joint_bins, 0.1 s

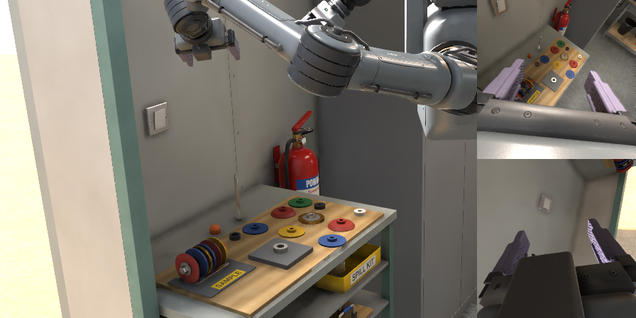R joints 69 108 -25 143 -67 11 -74, 387 -370 565, 77 14 -62, -43 83 -35, 94. L joints 109 47 -80 85 -64 51 -110, 538 119 613, -3 -84 -54, -100 -3 9, 94. Torso joints 759. Base. Camera 218 1542 835, 18 -94 -30, -98 -17 -7

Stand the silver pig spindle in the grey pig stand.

128 128 128 128 128 128 128 255 128 128 128 128 128 128 128 255 128 109 135 139
